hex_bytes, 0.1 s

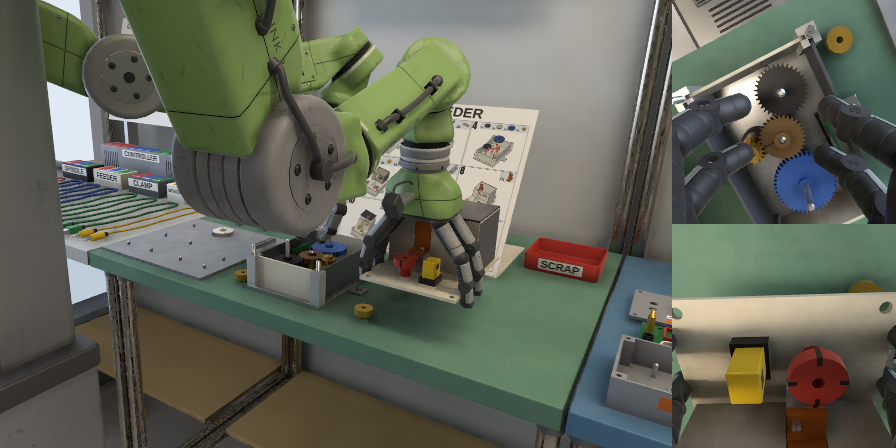R 117 269 662, 4 100 6, -85 0 53, 124, tips 18 -71 147, 18 68 147, -18 69 147, -18 -70 146. L -41 240 785, -24 96 -14, -50 0 87, 41, tips 18 29 147, 18 -29 147, -18 -29 147, -18 29 146. Base. Camera 335, 1 29 96, 100 -3 0

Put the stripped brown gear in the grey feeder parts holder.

800800800800800800232800800800800800800800800800800800800800800800800800800AB9800800800800800800800800800800800800800800800
